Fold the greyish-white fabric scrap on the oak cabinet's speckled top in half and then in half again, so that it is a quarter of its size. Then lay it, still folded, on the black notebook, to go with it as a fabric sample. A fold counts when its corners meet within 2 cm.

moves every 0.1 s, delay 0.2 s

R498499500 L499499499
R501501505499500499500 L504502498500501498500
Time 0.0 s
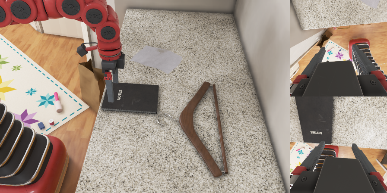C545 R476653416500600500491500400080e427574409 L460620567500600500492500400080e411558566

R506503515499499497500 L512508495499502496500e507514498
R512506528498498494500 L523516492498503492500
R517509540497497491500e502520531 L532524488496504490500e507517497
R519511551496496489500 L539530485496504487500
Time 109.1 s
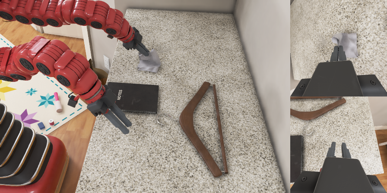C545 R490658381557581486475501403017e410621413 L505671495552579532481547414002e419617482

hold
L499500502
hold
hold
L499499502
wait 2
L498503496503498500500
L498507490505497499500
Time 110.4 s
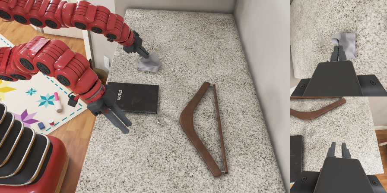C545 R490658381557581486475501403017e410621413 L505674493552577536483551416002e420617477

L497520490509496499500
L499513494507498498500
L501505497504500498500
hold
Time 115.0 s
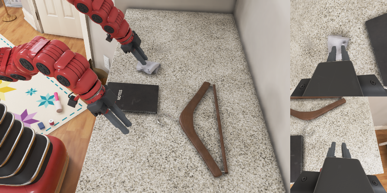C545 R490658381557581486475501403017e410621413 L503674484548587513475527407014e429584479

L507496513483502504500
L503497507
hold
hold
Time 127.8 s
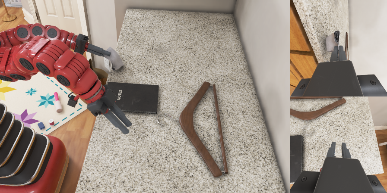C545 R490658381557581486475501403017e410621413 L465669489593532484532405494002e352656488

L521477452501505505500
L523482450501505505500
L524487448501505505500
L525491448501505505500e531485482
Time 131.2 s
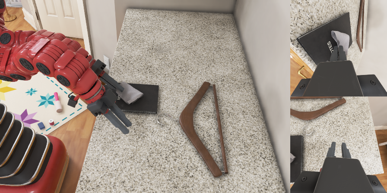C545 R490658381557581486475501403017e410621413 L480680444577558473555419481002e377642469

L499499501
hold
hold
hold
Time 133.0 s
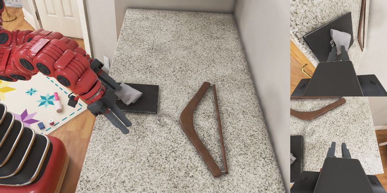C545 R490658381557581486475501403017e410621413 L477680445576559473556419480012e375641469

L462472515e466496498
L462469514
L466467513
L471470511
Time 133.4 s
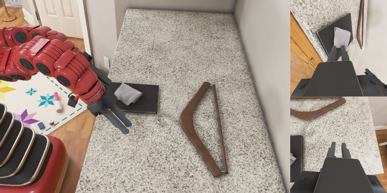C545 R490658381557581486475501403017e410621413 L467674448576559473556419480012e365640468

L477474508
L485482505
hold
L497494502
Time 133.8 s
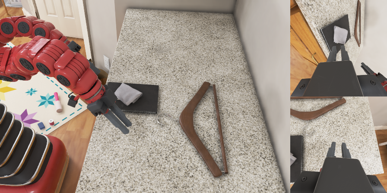C545 R490658381557581486475501403017e410621413 L456664452576559473556419480012e357636467

hold
hold
hold
L499499500
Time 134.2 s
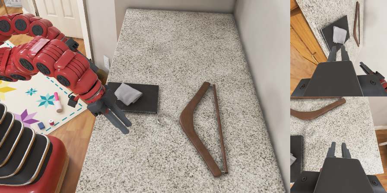C545 R490658381557581486475501403017e410621413 L456663452576559473556419480012e355635466

hold
hold
hold
hold
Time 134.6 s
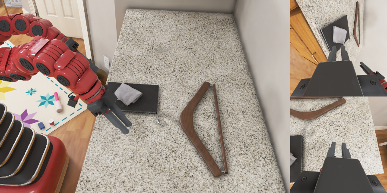C545 R490658381557581486475501403017e410621413 L456663452576559474556419480012e355635466

hold
hold
hold
hold
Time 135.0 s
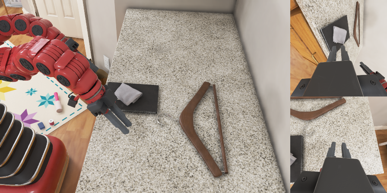C545 R490658381557581486475501403017e410621413 L456663452576559474556419480012e355635466

done
